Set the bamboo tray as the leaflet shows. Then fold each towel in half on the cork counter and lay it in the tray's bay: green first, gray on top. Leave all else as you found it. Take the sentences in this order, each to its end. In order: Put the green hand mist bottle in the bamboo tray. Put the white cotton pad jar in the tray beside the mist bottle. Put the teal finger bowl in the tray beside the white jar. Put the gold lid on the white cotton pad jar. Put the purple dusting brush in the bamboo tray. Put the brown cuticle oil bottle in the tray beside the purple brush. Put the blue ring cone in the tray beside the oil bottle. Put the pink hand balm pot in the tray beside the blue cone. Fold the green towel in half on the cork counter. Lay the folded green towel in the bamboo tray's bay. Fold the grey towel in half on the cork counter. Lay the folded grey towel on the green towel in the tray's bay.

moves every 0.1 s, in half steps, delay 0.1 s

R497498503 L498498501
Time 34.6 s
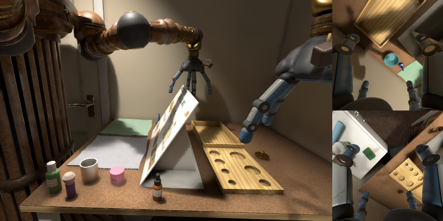C516 R568532320500600500500500600195t500390679i609500679m500609679r391500679e476475272 L535533471500600500500500400195t500610679i610500679m500390679r390500679e472475389

R497494503 L498496501
R498486501e505492505 L497488503e504494501
R498476501e505482505 L497478503e504482501
R497466503e507472506 L497468503e503470503
R497460503e507468506 L497460503e503466503
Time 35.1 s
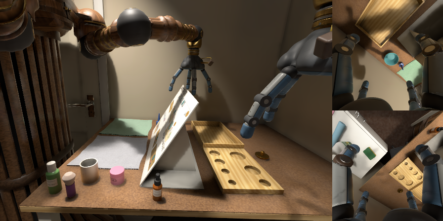C516 R568528320500600500500500600195t500390679i609500679m500609679r391500679e476472272 L535529471500600500500500400195t500610679i610500679m500390679r390500679e472472389

R497452503e507464506 L498454501e503464503
R497454503e507464506 L498456501e503464503
R498462501e507468506 L498462501e503468503
R498468501e507474506 L499470504e504474501
R497466503e507470504 L499468504e503470503
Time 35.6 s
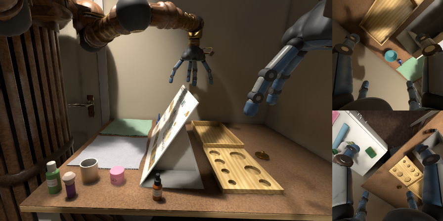C516 R568517320500600500500500600195t500390679i609500679m500609679r391500679e476462272 L535518471500600500500500400195t500610679i610500679m500390679r390500679e472462390

R497460503e505464505 L497462503e504464501
R497456503e507462506 L497456503e503462503
R497460503e507468506 L497462503e503466503
R497468503e507472504 L498470501e504472501
R498464501e505468504 L498466501e502468501
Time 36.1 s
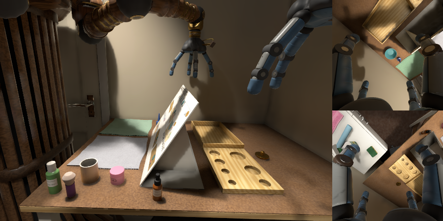C516 R568507320500600500500500600195t500390679i609500679m500609679r391500679e476452272 L535508471500600500500500400195t500610679i610500679m500390679r390500679e472452390

R498454501e505460505 L498454501e504458501
R497452503e507458506 L497452503e503456503
R497456503e507462506 L497458503e503462503
R497462503e507468506 L497464503e503468503
R497464503e507470506 L497466503e503470503
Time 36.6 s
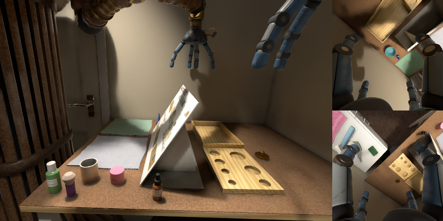C516 R568496320500600500500500600195t500390679i609500679m500609679r391500679e476441272 L535497471500600500500500400195t500610679i610500679m500390679r390500679e472440390

R498468501e507474504 L498470501e503474503
R498464501e505468504 L498464501e504468501
R497456503e505460505 L497458503e504462501
R495452503e507460506 L497454503e503458503
R495458503e507466506 L497460503e503464503
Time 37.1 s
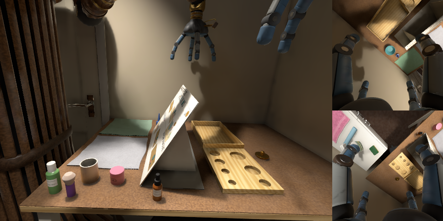C516 R568486320500600500500500600195t500390679i609500679m500609679r391500679e476431272 L536487471500600500500500400195t500610679i610500679m500390679r390500679e472431389

R497466503e507470506 L497466503e503470503
R499470504e507474506 L497470503e505474504
R499474504e507474504 L497476503e504474501
R497482503e505482504 L497486503e502482501
hold
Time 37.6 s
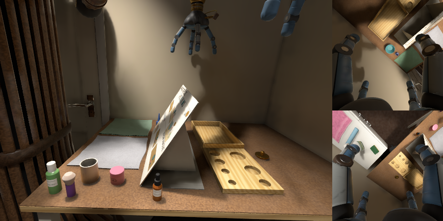C516 R568478320500600500500500600195t500390679i609500679m500609679r391500679e476421272 L536479471500600500500500400195t500610679i610500679m500390679r390500679e472421390

hold
hold
hold
hold
R477500508499502502500 L506504502501508498500t500496500i495500500m500505500r505500500
R454502514501504504500 L515510498504516495500t500490500i490500500m500510500r510500500
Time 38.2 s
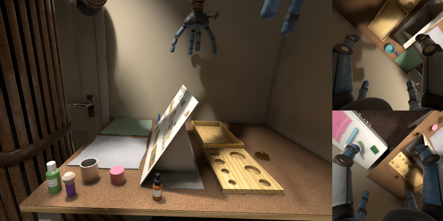C516 R568477320500600500500500600195t500390679i609500679m500609679r391500679e476420272 L536479471500600500500500400195t500610679i610500679m500390679r390500679e472420389

R434504519502508507500 L522516496506524493500t500488500i488500500m500512500r512500500
R421506524504510509500e475512478 L529518493508530492500t500490500i489500500m500511500r511500500
R416508526504510509500e473510478 L531522494509532490500t500493500i489500500m500511500r511500500
R418508527504508509500e474508480 L533522495510532488500t500495500i489500500m500511500r511500500
R418508527503508511500e476498483 L532522496509532490500t500495500i489500500m500511500r511500500
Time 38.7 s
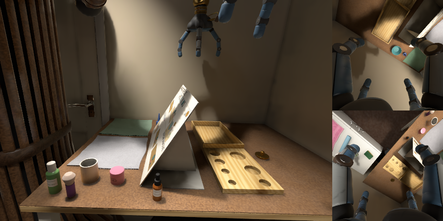C516 R550479325494600502507499600195t500390679i609500679m500609679r391500679e469423266 L543483470506600506477507403169t500595679i594500679m500406679r406500679e471425388

R420506526503510511500e470474481 L532520496509534490500t500494500i489500500m500511500r511500500
R422506526504510509500e473478484 L532520496507534490500t500492500i489500500m500511500r511500500
R420508526505508512500e472500482 L528520497507532490500t500492500i489500500m500511500r511500500
R423508524505508512500 L526520497510532488500t500491500i488500500m500512500r512500500
R423506524503508511500 L528520495510532488500t500491500i488500500m500512500r512500500
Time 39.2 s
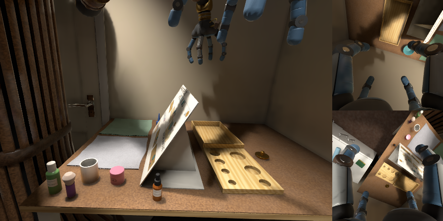C516 R528482331486599505516497599195t500390679i609500679m500609679r391500679e459419259 L553490468517598510448518416142t500585679i577500679m500423679r423500679e469432387

R423506524504508509500 L528520495509532490500t500491500i488500500m500512500r512500500e496522499
R423508524504508509500 L530520498507534490500t500491500i488500500m500512500r512500500
R423508524503510511500e477510487 L530520498507534490500t500491500i488500500m500512500r512500500
R422508526503510511500e475506487 L528522497509532490500t500489500i488500500m500512500r512500500
R422506526504508509500e473510486 L530522498509532490500t500488500i487500500m500513500r512500500
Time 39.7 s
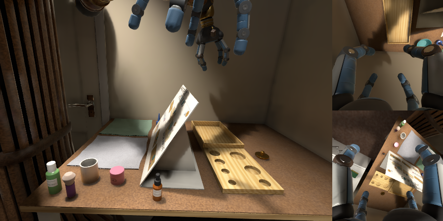C516 R507485337479597509525496597195t500390679i609500679m500609679r391500679e451422255 L562496466530595510427530439111t500571679i560500679m500440679r440500679e468439386

R422506526506508510500e471512486 L528520495507532490500t500488500i487500500m500513500r513500500
R421508524505508512500 L530520496507532490500t500487500i487500500m500513500r513500500
R421510524503510511500 L530520496509534490500t500487500i487500500m500513500r513500500
R420508526504510509500 L530522496509534490500t500487500i494500500m500506500r506500500
R418508527504508509500e472514490 L532522496508532488500t500487500i495500500m500505500r506500500
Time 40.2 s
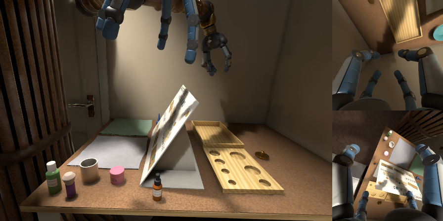C516 R486487343472595514533496594195t500390679i609500679m500609679r391500679e443424251 L572502465540591508415540467073t500551679i541500679m500459679r459500679e468447388

R416508526503508511500e470512490 L532522498507532490500t500497499i497500499m500503499r503500499e508528515
R420508526505510512500e470514490 L530520498507530490500t500493497i487500495m500513495r514500495e512524518
R436506522504508509500 L523516498507524491500t500497500i499500500m500501500r501500500e508522515
R454504514 L515512498504516495500
R477500508501502502500 L506504500501508496500t500498501
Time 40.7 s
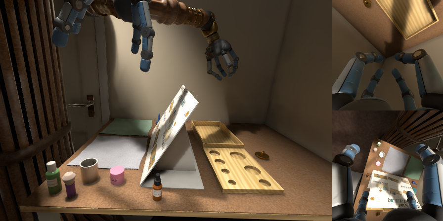C516 R465490349466592519542497591195t500390679i609500679m500609679r391500679e434427247 L581508463549587502413549496049t500539678i530500677m500470677r470500677e470455392

Lt500497498i496500498m500504498r504500498
Lt500498500i501500500m500499500r499500500
hold
hold
hold
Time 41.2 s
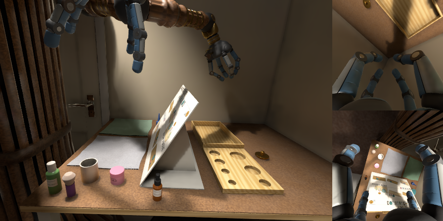C516 R462490350465592520542497590195t500390679i609500679m500609679r391500679e433428247 L582508463550586500414550499050t500536678i534500678m500466678r466500678e471456392

R495498505 L497498503
R494496507 L496498505
hold
hold
L497498503
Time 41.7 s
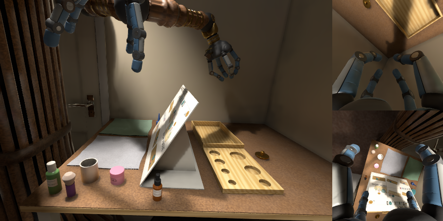C516 R462490350465592520542497590195t500390679i609500679m500609679r391500679e433427247 L582508463550586500414550499052t500536679i536500679m500464679r465500679e471456392

hold
Le503510505
Le500540515
L497498503e495566524
Le496574530
R497500503 Le497572534
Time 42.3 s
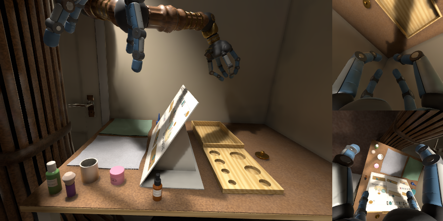C516 R462490350465592520542497590195t500390679i609500679m500609679r391500679e433427247 L582508463550587501413550499052t500536679i536500679m500464679r465500679e470464395

Le498570539
Le499566541
Le498564543
Le500558546
Le500554546
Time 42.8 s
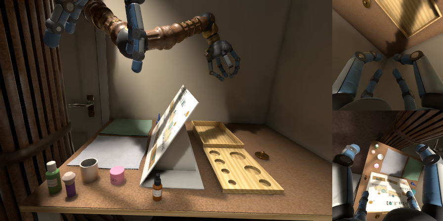C516 R462490350465592520542497590195t500390679i609500679m500609679r391500679e433428247 L582508463550587501413550499052t500536679i536500679m500464679r465500679e468483405

Le501552548
Le503548551
Le502544552
Le502540552
Le503536551
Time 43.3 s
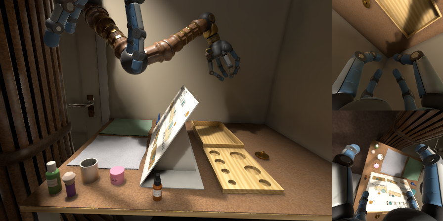C516 R462490350465592520542497590195t500390679i609500679m500609679r391500679e433428247 L582508463550587501413550499052t500536679i536500679m500464679r465500679e467500421

Le504534551
Le504530553
Le504526551
Le504524551
Le504522551
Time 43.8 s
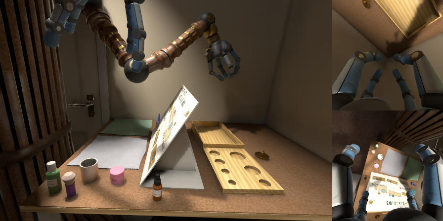C516 R462490350465592520542497590195t500390679i609500679m500609679r391500679e433428247 L582508463550587501413550499052t500536679i536500679m500464679r465500679e467507432

Le505518549
Le506516547
Le506514547
Le506512547
Le506510547
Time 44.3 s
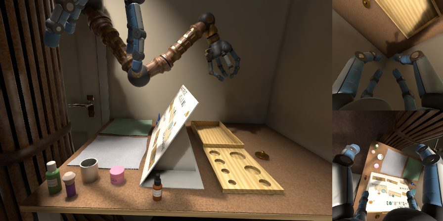C516 R462490350465592520542496590195t500390679i609500679m500609679r391500679e433428247 L582508463550587501413550499052t500536679i536500679m500464679r465500679e467513445

Le506510545
Le507508543
Le507506543
Le507504543
Le507502543
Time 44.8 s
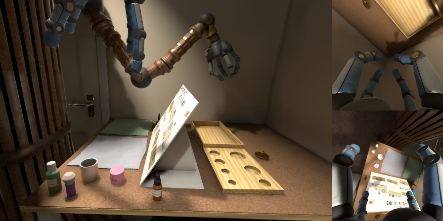C516 R462490350465592520542496590195t500390679i609500679m500609679r391500679e433428247 L582508463550586501414550499052t500536679i536500679m500464679r465500679e468516458

Le506500539
hold
hold
hold
B499500500
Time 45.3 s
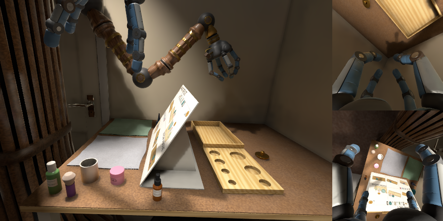C516 R462490350465592520542497590195t500390679i609500679m500609679r391500679e433428247 L582508463550586501414550499052t500536679i536500679m500464679r465500679e469516465

B492498503
B478494508
B463490513
B453488517
B448486519
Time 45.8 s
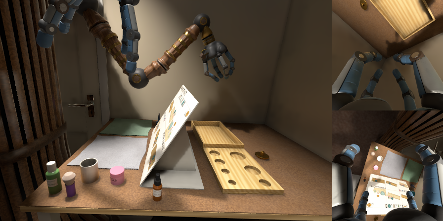C516 R456490350464591519540497591195t500390679i609500679m500609679r391500679e427428246 L574509466550587502413550497052t500536679i536500679m500464679r465500679e458517465

B448486518
B453488516
B464491513
B478494509
hold
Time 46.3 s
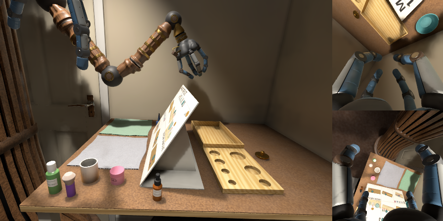C516 R431490347464592517534496594195t500390679i609500679m500609679r391500679e413428242 L541507470550586505414551492052t500536679i536500679m500464679r465500679e429516462

hold
hold
hold
hold
hold
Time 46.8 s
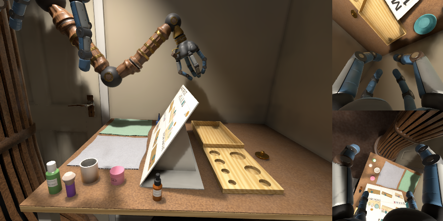C516 R433490348463591516534497594195t500390679i609500679m500609679r391500679e412428242 L542509471550587505414550491052t500536679i536500679m500464679r465500679e427516462

hold
hold
hold
hold
R496516501496506499500t500504500i496500500m500496500r504500500 L478508504502506501500
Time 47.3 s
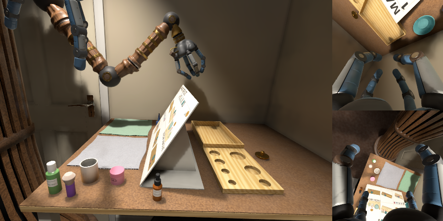C516 R431490347463592517534497594195t500390679i609500679m500609679r391500679e412428242 L540508471550586505414550491052t500536679i536500679m500464679r465500679e427516462

R492536500494512498500t500509500i491500500m500491500r509500500 L452516507506514500500
R490546499494514498500t500512500i488500500m500488500r512500500 L426528511511520499500
R492548500492516498500t500510500i489500500m500489500r511500500 L411536513512526501500
R494550500490516497500t500507500i489500500m500489500r511500500 L406542516512530501500
R496550501490516497500t500505500i489500500m500489500r511500500e504510501 L406544517514530502500
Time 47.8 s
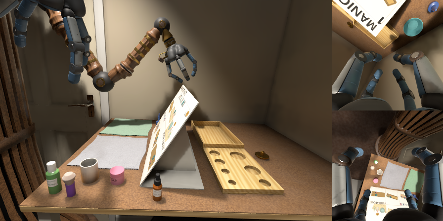C516 R430501346466593516545502589172t500404679i596500679m500596679r404500679e411433241 L524515472551586503414550511052t500536679i536500679m500464679r465500679e410528466

R496550499490516497500t500505500i489500500m500489500r511500500 L405548513513530504500
R496550499491516495500t500506500i489500500m500489500r511500500 L405548507512528503500
R496550501493516496500t500507500i489500500m500489500r511500500 L405550498511524505500
R494550498492516498500t500508500i489500500m500489500r511500500 L407552493510522507500
R494550498490516497500t500509500i489500500m500489500r511500500 L411554486508520508500
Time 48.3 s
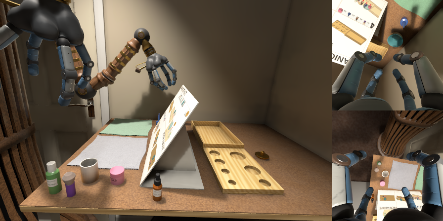C516 R430515346470594513557507582149t500412679i581500679m500581679r419500679e410437241 L500527474550587501419546536052t500536679i536500679m500464679r465500679e388536467

R494550500490516497500t500509500i489500500m500489500r511500500 L415556478506516508500
R494550500491516495500t500509500i488500500m500488500r512500500 L419558471506512510500
R494550498491518495500t500509500i488500500m500488500r512500500 L419558469505512512500
R494550498491518493500t500509500i488500500m500488500r512500500 L420558467506510510500
R494550498491516493500t500511500i488500500m500488500r512500500 L418558465506510510500
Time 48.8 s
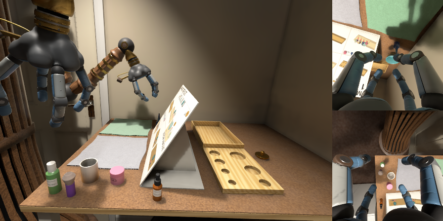C516 R429529345474596510570512571119t500426679i564500679m500564679r436500679e410445242 L477543466543590500423537551052t500536679i536500679m500464679r465500679e362540466

R494548500492516492500t500512500i487500500m500487500r513500500 L418558465506512510500
R494546500493516490500t500512500i487500500m500487500r513500500e491526502 L420558467505512512500
R494544498493516490500t500513500i487500500m500487500r513500500 L420558467503510511500
R494544498493514490500t500513500i487500500m500487500r513500500 L420556467504510509500
R494544498493514488500t500513499i487500499m500487499r513500499 L422554466504512509500
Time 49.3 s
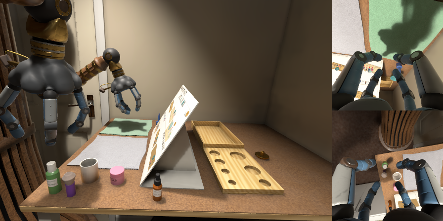C516 R428545344483598506582510557078t500446679i544500679m500544679r456500679e407455243 L453561455533594501426526562052t500536679i536500679m500464679r465500679e333538467

R492544500493516488500t500513499i494500499m500494499r506500499 L428552469504510507500
R492544498494516486500t500513500i494500500m500494500r506500500 L444540478504508507500
R492542498492516485500t500511500i497500500m500497500r503500500 L462526487
R494538498493514488500t500502499i493500498m500493498r507500498 L481512493499502502500
R496532501495510488500t500509495i482500492m500482492r518500492
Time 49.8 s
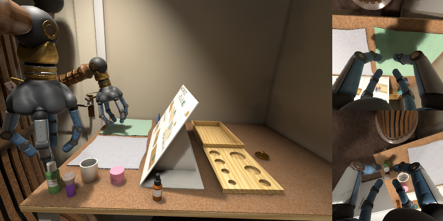C516 R427558343496600502590503543048t500465679i533500679m500533679r467500679e400466245 L438572448528596502429519568052t500536679i536500679m500464679r465500679e321534469

R496516501496506493500t500501499i498500499m500498499r502500499
Rt500508498i493500497m500493497r507500497
R497498503t500511497i489500495m500489495r511500495
Rt500513495i484500492m500484492r516500492
R498502501t500495504i511500505m500511505r489500505
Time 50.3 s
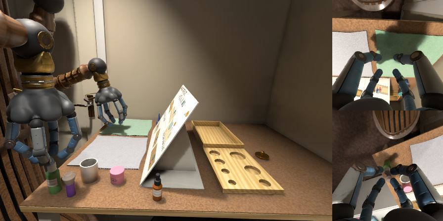C516 R427561342500600500592500540022t500476674i518500673m500518673r482500673e399469245 L438572448528596502429519568052t500536679i536500679m500464679r465500679e321534469

R496514501
R496528501
R496542501t500496501
R495550503t500499500
R496544501
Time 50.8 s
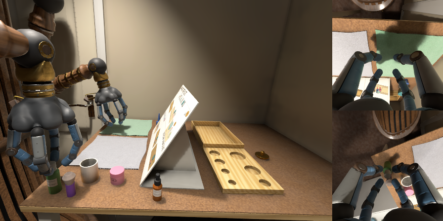C516 R427567342500600500592500540043t500468679i531500679m500531679r469500679e398471246 L438572448528596501429519568052t500536679i536500679m500464679r465500679e321534469

R498532501t500503500i497500500m500497500r503500500
R497522503t500505500i495500500m500495500r505500500
R499516502t500505500i495500500m500495500r505500500
R498508501t500505500i495500500m500495500r505500500
R498502501t500505500i495500500m500495500r505500500
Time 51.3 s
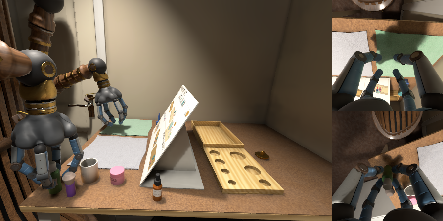C516 R427576342500600500592500540035t500473679i528500679m500528679r472500679e397475248 L438572448528596501429519568052t500536679i536500679m500464679r465500679e321534469

Rt500505500i495500500m500495500r505500500
Rt500505500i494500500m500494500r506500500
Rt500501499i498500499m500498499r501500499
Rt500508496i489500494m500489494r511500494
Rt500515491i479500487m500479487r521500487
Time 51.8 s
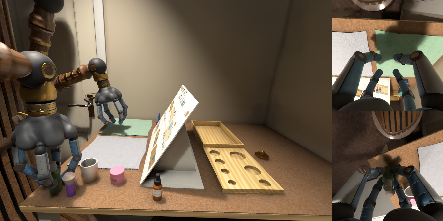C516 R426577342500600500592500540028t500477680i524500680m500524680r476500680e397475248 L438572448528596501429519568052t500536679i536500679m500464679r465500679e321534469

Rt500520489i472500483m500472483r528500483
R498496501t500519489i473500484m500473484r527500484
R498476501
R498452501
R501434496
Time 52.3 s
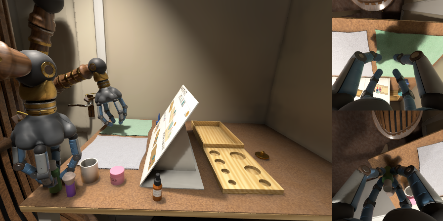C516 R427573342500600500592500540025t500478678i522500678m500522678r478500678e398473247 L438572448528596501429519568052t500536679i536500679m500464679r465500679e321534469

R507426483
R521436454500498500500
R538454430500494500500
R560468427500492500500
R579478441500492500500
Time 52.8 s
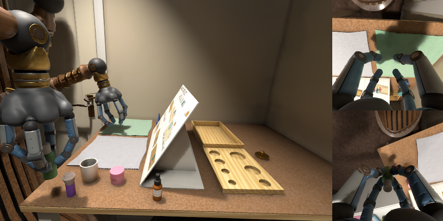C516 R432558333500600500591500542024t500478678i522500678m500522678r478500678e395458240 L438572448528596501429520568052t500536679i536500679m500464679r465500679e321534469

R594488462500492500500
R602494476500492500500e557470510
R604496483498492499500
R603496487499492498500
R603496487501492498500
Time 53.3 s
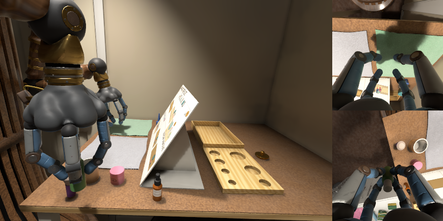C516 R461555322499600500587501550024t500478678i522500678m500522678r478500678e409446242 L438572448528596502429519568052t500536679i536500679m500464679r465500679e321534469

R603496487501492498500
R603498489501492498500e561496527
R604498493499492498500e564496530
R604500498499492498500e565500535
R605500502499492498500e564506539
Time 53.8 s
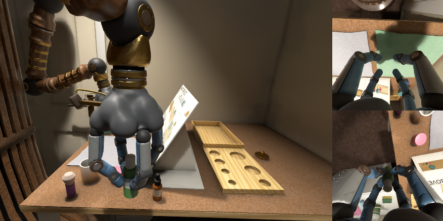C516 R491555319499600500583501556024t500478678i522500678m500522678r478500678e426446251 L438572448528596502429519568052t500536679i536500679m500464679r465500679e321534469

R605502504499492498500e563510542
R604504508501492498500e567512550
R603504510501492498500e566514554
R603506512499492498500e563514557
R602506514499492498500e563516563
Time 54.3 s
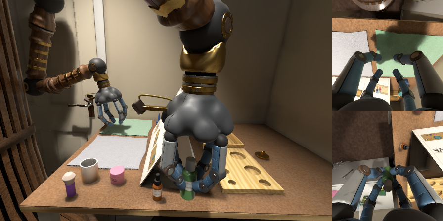C516 R518557320499600501578501562024t500478678i522500678m500522678r478500678e441448262 L438572448528596502429519568052t500536679i536500679m500464679r465500679e320534469

R603506518499494498500e565518572
R600512522499494496500e563522578
R596514527499494496500e561524586
R585518532499496498500e556522590
R570522538497496497500
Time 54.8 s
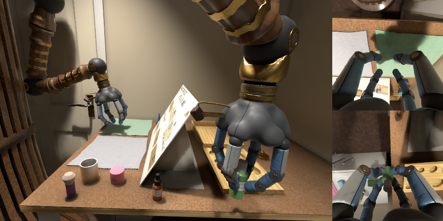C516 R546560326499600501574500567024t500478678i522500678m500522678r478500678e459453283 L438572448528596502429519568052t500536679i536500679m500464679r465500679e320534469

R557526541
R546528544
R533526538
R521520531
R508510517
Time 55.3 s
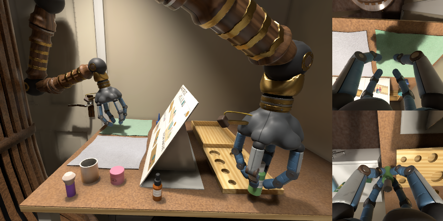C516 R562568337499600500573501568024t500478678i522500678m500522678r478500678e469460306 L438572448528596502429519568052t500536679i536500679m500464679r465500679e320534469

hold
R496498499i474499484m501473484r525501485
hold
hold
B507500504
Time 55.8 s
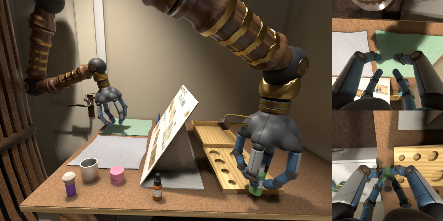C516 R564569338500600500573500568024t500478678i522500678m500522678r478500678e470461309 L438572448528596501429519568052t500536679i536500679m500464679r465500679e320534469

B518501509
B526502514
B528503515
B524502512
B513501506
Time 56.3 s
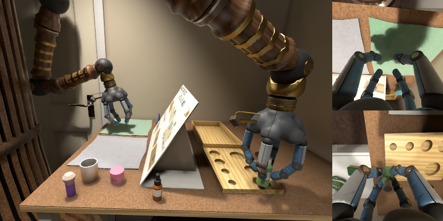C516 R578570350500600500570500571024t500478678i522500678m500522678r478500678e487462319 L448572454527596503426519565052t500536679i536500679m500464679r465500679e330534470

hold
hold
hold
hold
hold
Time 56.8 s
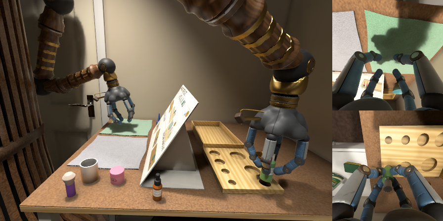C516 R578568351500600500570500572024t500478678i522500678m500522678r478500678e487461316 L447571454528596503426520564052t500536679i536500679m500464679r465500679e329534470

hold
hold
hold
hold
hold
